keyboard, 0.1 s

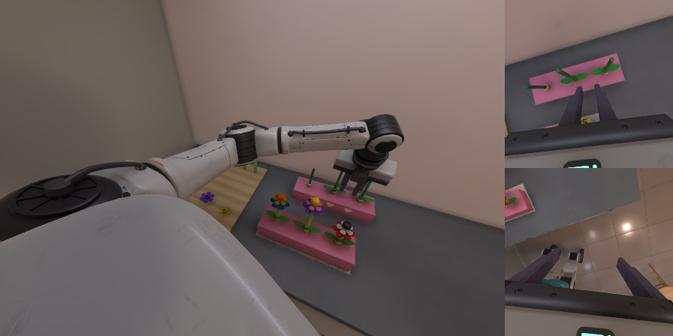R 384 212 -91, 0 100 0, 63 0 -78, 128. L 312 419 397, 19 94 29, 84 -1 -54, 26. Base. Head 51 40. Camera 551, 0 64 77, 100 0 0

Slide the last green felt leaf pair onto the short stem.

L> a24 r1 w4 q2
